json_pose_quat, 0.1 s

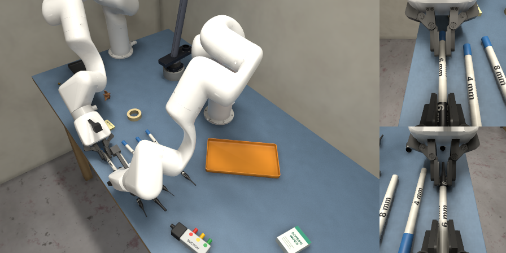R 527 190 830, 11 80 -60, 99 -14 0, 11. L 543 299 830, -12 -75 -65, -99 15 0, 13. Camera 846 886 1702, -52 -47 -72, -69 72 2
{"right": {"position": [0.527, 0.190, 0.830], "rotation": [0.296, -0.675, -0.585, -0.339], "gripper": 0.011}, "left": {"position": [0.543, 0.299, 0.830], "rotation": [0.319, 0.592, -0.688, 0.273], "gripper": 0.013}}

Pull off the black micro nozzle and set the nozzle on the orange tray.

{"right": {"position": [0.528, 0.187, 0.829], "rotation": [0.295, -0.675, -0.586, -0.337], "gripper": 0.000}, "left": {"position": [0.546, 0.315, 0.830], "rotation": [0.314, 0.596, -0.688, 0.272], "gripper": 0.000}}
